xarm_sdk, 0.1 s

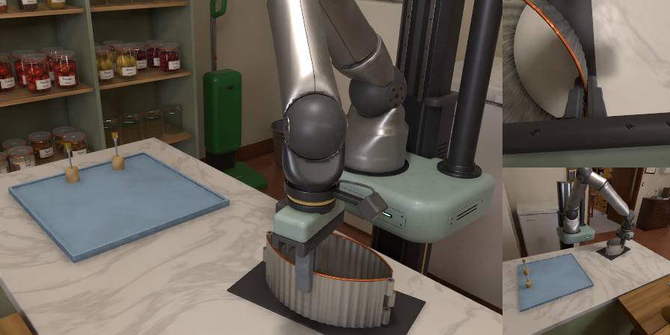R 471 226 65, 0 0 -100, 97 25 0, 3. Camera 908 623 484, -59 -70 -39, -77 64 1
arm.set_servo_cartesian([471.2, 225.6, 64.5, 179.9, -0.2, 104.5])
arm.set_gripper_position(23)

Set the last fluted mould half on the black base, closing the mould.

arm.set_servo_cartesian([465.6, 224.7, 65.7, 180.0, -0.3, 104.5])
arm.set_gripper_position(0)
